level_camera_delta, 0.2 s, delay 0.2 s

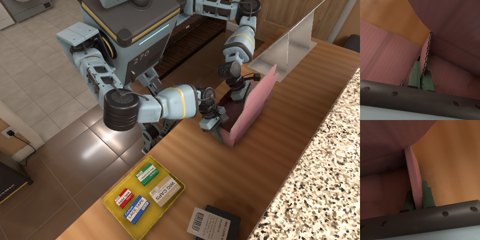R 119 767 471, 37 87 -32, -65 0 -76, 11. L 267 768 630, 52 82 -26, -44 0 -90, 3. Base. Camera 1590, -6 80 59, 100 7 0

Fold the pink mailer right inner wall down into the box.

R502525497498499499510 L502517499495500496501 B500500500
